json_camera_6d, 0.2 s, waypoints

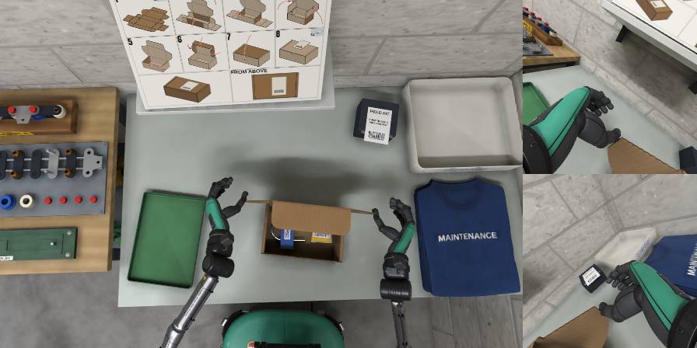R 341 94 1040, -42 -70 57, 89 -46 9, 41, tips 15 21 124, 21 77 125, 4 77 125, -12 77 122, -27 80 109. L -69 42 1053, 59 -59 55, 76 63 -14, 41, tips 15 -21 124, 21 -77 125, 4 -77 125, -13 -78 121, -28 -80 109. Base. Camera 1211, 0 -20 -98
{"right": {"position": [0.341, 0.094, 1.040], "rotation": [-0.196, -0.545, -0.815, 0.886, -0.455, 0.092], "gripper": 0.041, "thumb": [0.015, 0.021, 0.124], "index": [0.021, 0.077, 0.125], "middle": [0.004, 0.077, 0.125], "ring": [-0.012, 0.077, 0.122], "little": [-0.027, 0.080, 0.109]}, "left": {"position": [-0.069, 0.042, 1.053], "rotation": [0.271, -0.502, -0.821, 0.762, 0.633, -0.136], "gripper": 0.041, "thumb": [0.015, -0.021, 0.124], "index": [0.021, -0.077, 0.125], "middle": [0.004, -0.077, 0.125], "ring": [-0.013, -0.078, 0.121], "little": [-0.028, -0.080, 0.109]}, "base": [0.000, 0.000, 0.000]}

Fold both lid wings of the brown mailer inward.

{"right": {"position": [0.331, 0.107, 1.039], "rotation": [-0.196, -0.544, -0.816, 0.884, -0.458, 0.093], "gripper": 0.047, "thumb": [0.015, 0.015, 0.124], "index": [0.021, 0.077, 0.125], "middle": [0.004, 0.076, 0.126], "ring": [-0.012, 0.078, 0.122], "little": [-0.027, 0.080, 0.109]}, "left": {"position": [-0.062, 0.058, 1.051], "rotation": [0.272, -0.502, -0.821, 0.762, 0.633, -0.135], "gripper": 0.046, "thumb": [0.016, -0.015, 0.124], "index": [0.021, -0.077, 0.125], "middle": [0.004, -0.077, 0.125], "ring": [-0.012, -0.077, 0.122], "little": [-0.028, -0.080, 0.109]}, "base": [0.000, 0.000, 0.000]}
